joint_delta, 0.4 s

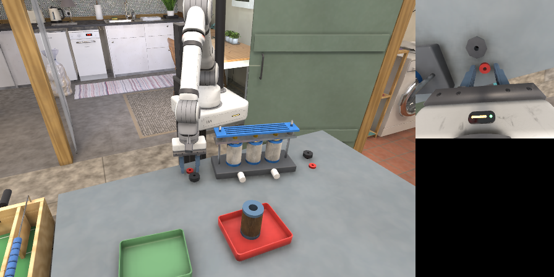R joints 33 36 106 0 38 -15, 494 -288 14, -1 0 -100, -31 -95 0, 41. Torso joints 494. Camera 1187 -577 583, -76 40 -51, 46 89 0

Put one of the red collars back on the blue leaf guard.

R500500499500501500460
